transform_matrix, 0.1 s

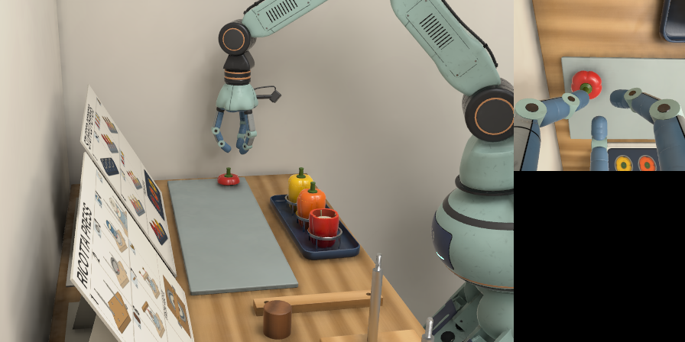R 514 -104 111, 0 1 -100, 32 95 1, 26, tips 0 -21 146, 19 11 147, -18 10 147. Camera 482 1495 616, -1 -94 -33, -100 0 2
matrix: -0.949 0.315 0.000 0.514 0.315 0.949 0.012 -0.104 0.004 0.011 -1.000 0.111; gripper: 0.026; thumb: 0.000 -0.021 0.146; index: 0.019 0.011 0.147; middle: -0.018 0.010 0.147

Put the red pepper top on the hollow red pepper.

matrix: -0.911 0.413 0.008 0.537 0.413 0.911 0.002 -0.123 -0.007 0.005 -1.000 0.107; middle: -0.018 0.010 0.146
